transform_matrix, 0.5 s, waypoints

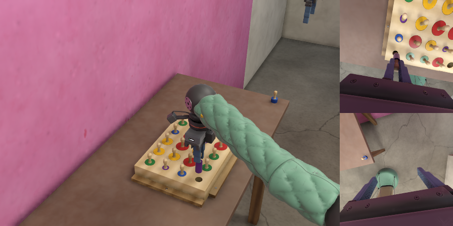R 635 -274 318, 0 0 -100, 14 -99 0, 110. L 630 594 143, 0 0 -100, 14 -99 0, 13. Camera 157 1380 942, 49 -66 -57, -81 -59 -1
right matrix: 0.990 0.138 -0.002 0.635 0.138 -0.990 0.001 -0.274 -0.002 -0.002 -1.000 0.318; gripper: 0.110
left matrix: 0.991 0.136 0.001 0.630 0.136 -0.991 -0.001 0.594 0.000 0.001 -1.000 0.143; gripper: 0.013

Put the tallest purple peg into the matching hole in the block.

right matrix: 0.991 0.135 -0.002 0.635 0.135 -0.991 -0.002 -0.274 -0.002 0.002 -1.000 0.317
left matrix: 0.991 0.137 -0.003 0.625 0.137 -0.991 0.004 0.599 -0.003 -0.004 -1.000 0.117; gripper: 0.000
